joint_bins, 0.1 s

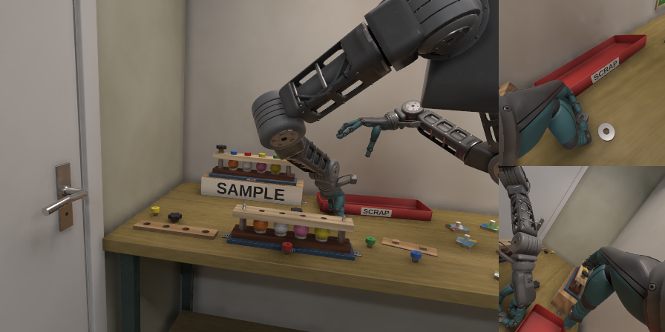R joints -29 3 30 139 72 -73 -54, 355 -261 1097, 38 32 -87, 67 55 50, 96, tips 15 -12 123, 21 106 124, 4 106 125, -13 107 122. L joints 54 11 -108 84 55 -27 21, 320 -149 857, -22 -8 -97, -34 94 0, 9, tips 18 -29 106, 18 -63 108, 6 -44 70, -10 -40 62. Torso joints 527. Base. Camera -126 874 1263, 63 -75 -22, -76 -65 6

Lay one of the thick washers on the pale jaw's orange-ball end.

128 128 128 128 128 128 128 255 128 128 128 128 128 128 128 128 128 128 128 128 132 130 127 134 127 126 133 0 128 128 128 128 128 128 128 128 128 128 128 128 129 128 128 128
